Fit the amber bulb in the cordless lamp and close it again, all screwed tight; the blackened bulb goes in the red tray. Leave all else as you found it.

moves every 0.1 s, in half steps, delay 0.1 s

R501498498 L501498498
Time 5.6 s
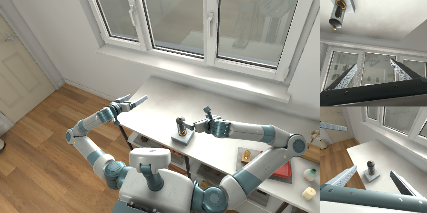C546 R512726429466561571593513534128e612719375 L430716479550535579414525544128e327740432

R501496498 L501494498
R501486498e500492500 L499486498e501490502
R499474498e500478500 L499472498e501478502
R499458496e499464502 L499458496e503464503
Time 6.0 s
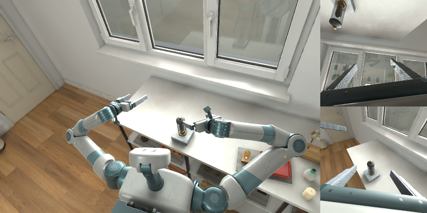C546 R512724430466561571593513534128e612718374 L430714479550535579414525544128e327739432

R499444496e499452502 L501444496e506454507
R501440498e501448502 L501440496e506448507
R501438498e500444500 L501438498e503444503
R501442498e500446500 L501440498e502444501
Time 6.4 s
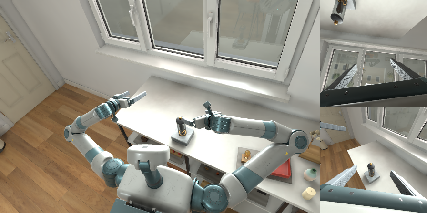C546 R512717429466561571593513534128e612712375 L430706479550535579414525544128e328733433

R499438498e500444500 L501438498e502442501
R499442498e500446500 L499440498e503446503
R499444498e500450500 L499444498e502450501
R501450496e500456500 L501450498e500454500
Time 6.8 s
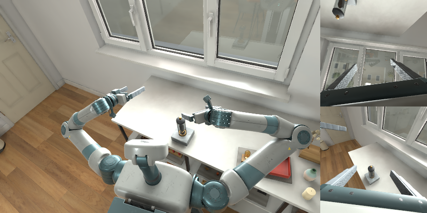C546 R512707430466561571593513534128e612700375 L430696479550535579414525544128e328722433

R501452496e500456500 L501452498e500454500
R501452496e502456499 L501452496e500454500
R501448498e500452500 L501448496e502452501
R499446498e500450500 L501444496e502450501
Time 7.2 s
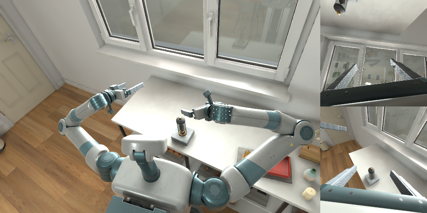C546 R512699429466561571593513534128e612693375 L430689479550535579414525544128e328714433

R499448498e500452500 L501446498e502450501
R499452498e500456500 L499450498e502454499
R501452498e500458500 L499452498e500456500
R501452498e500458500 L499454498e502458501
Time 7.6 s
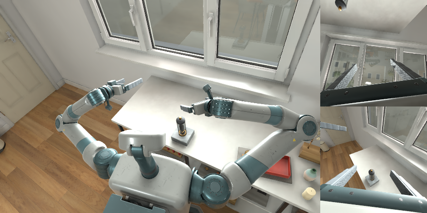C546 R512691430466561571593513534128e612685375 L430681479550535579414525544128e328706433

R501452496e500458500 L501452496e502458501
R501452496e500456500 L501450496e502454501
R501454496e502458499 L501452496e499454498
R501462498e502464499 L501462498e496458495
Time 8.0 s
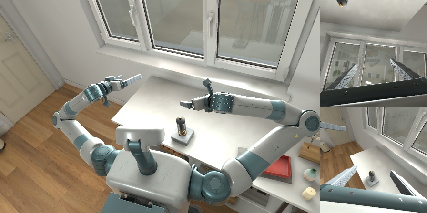C546 R512684429466561571593513534128e612677375 L430673479550535579414525544128e328699433

Re500476500 L501476498
R499488498
hold
hold
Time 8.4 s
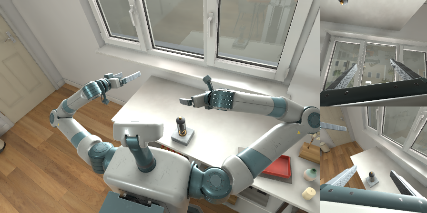C546 R512681429466561571593513534128e612674375 L430671479550535579414525544128e327695432

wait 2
R497506503499498498500 L505508503498500499500
R491520511498494494500 L511524509493500498494
R482542526495488491500 L522552525484500494500
R474564541494484487500 L534578538476500490494
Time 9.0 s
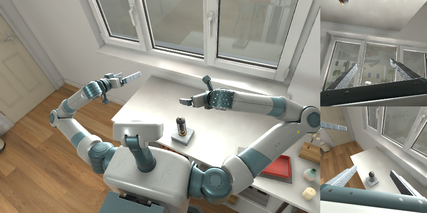C546 R511683431465562570593512536128e611676377 L431673480551537578414527543122e328697432

R469590550492480486500 L544608552470500488500
R465610554491478484500 L552626560465498485493
R466624549494480485500 L556638565460498484500e546582522
R470632542495484489500 L558642567458496485494
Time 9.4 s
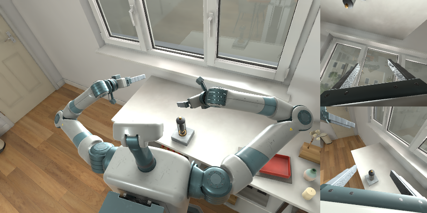C546 R506697439463568563589506545128e607686384 L438690489553546571416539537109e332707435

R475638536496488493500 L560644566456496485500
R476640534496490493479 L560644566457496487494
R475640536498490492500 L560644566457496487500
R470636540498488492460 L559644569459494487493
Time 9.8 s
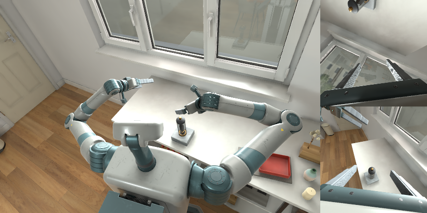C546 R502719446463572559586503551128e604701387 L447713500556557560419554525097e341719439

R468624542498486492460 L559644569457494487500
R468606540496488493460 L558642567457492489496
R472578535496490495460 L555630561460494491500
R478552525499492496466 L548616553465494493500
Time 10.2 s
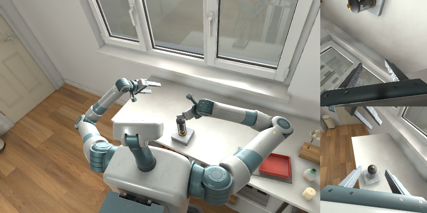C546 R497739453462575554582501557072e599711390 L456736511559566546423563508086e351729442

R487528514 L537588542473494493500e561542516
R493512504 L527562528482496497500
L516534514
L508514506496498499497
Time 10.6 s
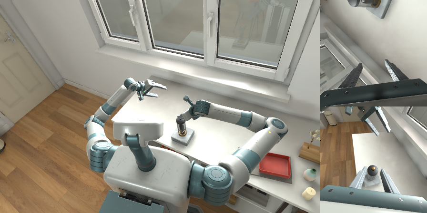C546 R495744455461575553581500559052e598714391 L462750517560570538425566497086e358734444

L504504501498498499497
hold
L501496498500500500500
L499496498500500500497
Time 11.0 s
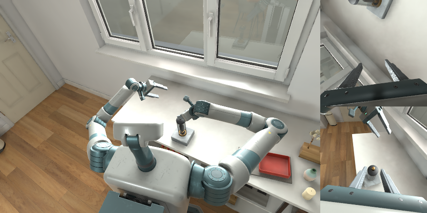C546 R494744455461575553581500559052e598714391 L463752518560571537425566495086e360735444

hold
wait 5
R501496496 L501496496
hold
L501494496
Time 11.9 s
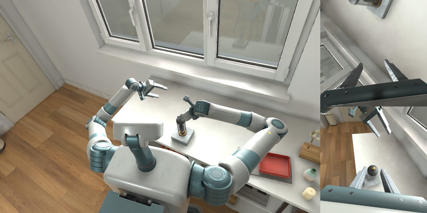C546 R495744455461575553581500559052e598714391 L463752518560571537425566495083e360735444

L501496496
hold
hold
R500508500
R499518502
